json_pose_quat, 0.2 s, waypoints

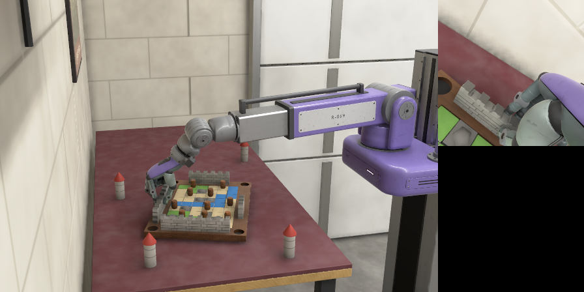R 768 43 58, 0 -3 -100, 96 -29 1, 9, tips 15 35 122, 24 59 122, 6 59 122, -8 28 65, -17 31 57. Base. Camera 910 1408 672, -21 -92 -32, -97 23 -1
{"arm": {"position": [0.768, 0.043, 0.058], "rotation": [0.012, 0.802, 0.597, -0.008], "gripper": 0.009, "thumb": [0.015, 0.035, 0.122], "index": [0.024, 0.059, 0.122], "middle": [0.006, 0.059, 0.122], "ring": [-0.008, 0.028, 0.065], "little": [-0.017, 0.031, 0.057]}, "base": [0.000, 0.000, 0.000]}

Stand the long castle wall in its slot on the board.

{"arm": {"position": [0.768, 0.041, 0.053], "rotation": [0.003, 0.802, 0.597, 0.009], "gripper": 0.000, "thumb": [0.018, 0.054, 0.114], "index": [0.023, 0.053, 0.120], "middle": [0.005, 0.049, 0.118], "ring": [-0.008, 0.029, 0.063]}}
